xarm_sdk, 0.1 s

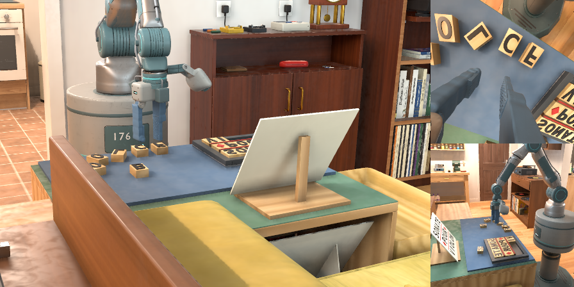R 496 13 83, 0 2 -100, -32 95 2, 42. Base. Camera 2029 -358 515, -91 32 -28, 33 94 2
arm.set_servo_cartesian([495.6, 13.4, 82.7, 179.1, 0.2, -161.2])
arm.set_gripper_position(395)
base.move(0.0, 0.0, 0.0)

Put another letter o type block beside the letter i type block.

arm.set_servo_cartesian([517.7, -58.0, 81.3, 180.1, 0.0, -157.7])
base.move(0.0, 0.1, 0.0)
